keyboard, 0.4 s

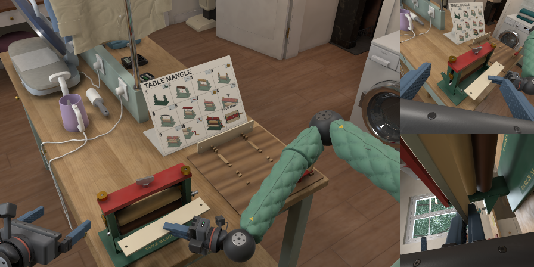R -105 900 706, -95 2 31, 3 100 2, 5. L -311 667 549, 31 37 88, 94 0 -33, 110. Base. Camera 1032, -1 62 79, 100 1 0

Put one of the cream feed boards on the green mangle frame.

R> a21 f18 w22 k1 e2 j1 x5
